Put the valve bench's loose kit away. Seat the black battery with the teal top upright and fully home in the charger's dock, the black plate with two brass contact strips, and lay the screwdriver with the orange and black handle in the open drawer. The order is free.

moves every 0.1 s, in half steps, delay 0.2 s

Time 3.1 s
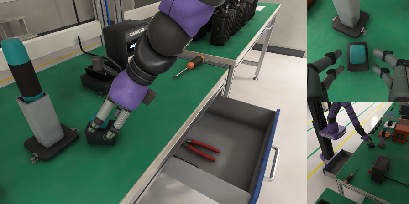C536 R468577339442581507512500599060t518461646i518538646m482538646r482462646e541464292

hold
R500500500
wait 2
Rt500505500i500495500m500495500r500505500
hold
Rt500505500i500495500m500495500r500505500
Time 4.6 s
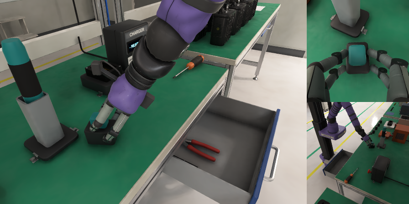C536 R467579339442581507512500599034t518476646i518525647m482533647r482467647e540465294

Rt500504500i500495500
Rt500499500i500499500m500499500
Rt500508497i500487495m500486497r500514497
Rt500517493i500475489m500473492r500527492
Rt500523490i500468484m500466487r500534487
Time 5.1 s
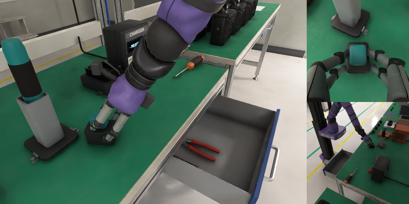C536 R467579338442581507512500599028t518478647i518522647m482533647r482468647e540465294

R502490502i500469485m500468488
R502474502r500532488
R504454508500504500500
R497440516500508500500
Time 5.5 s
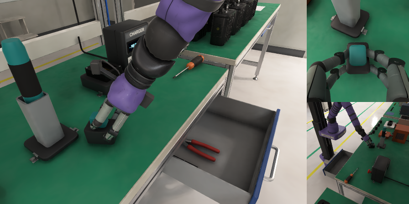C536 R467578339442581507512500599024t518480646i518520646m482530646r482470646e540465293

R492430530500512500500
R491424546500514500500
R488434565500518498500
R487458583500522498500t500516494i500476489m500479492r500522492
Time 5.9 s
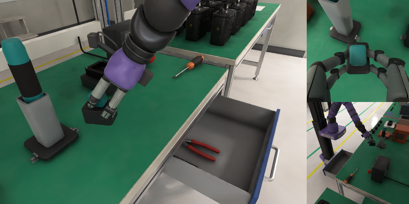C536 R467564344443581511519500598024t518480646i518520646m482530646r482471646e541461287

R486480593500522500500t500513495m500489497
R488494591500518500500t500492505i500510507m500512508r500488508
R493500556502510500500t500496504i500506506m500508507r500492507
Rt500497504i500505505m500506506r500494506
